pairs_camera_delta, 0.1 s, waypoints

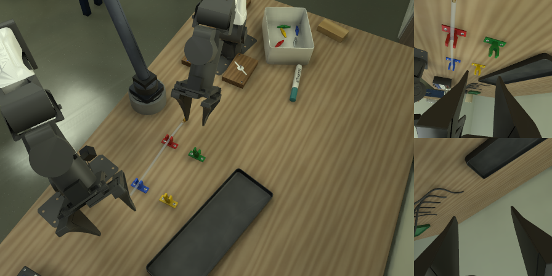R -171 148 691, 52 80 29, 82 -57 9, 75. L -26 -46 897, -24 92 31, 94 30 -18, 40. Camera 827, 3 -54 -84

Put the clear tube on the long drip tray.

L: position x=-55 y=-4 z=+7 rotation rx=+0.5 ry=+4.9 rz=+7.0 grip=+1
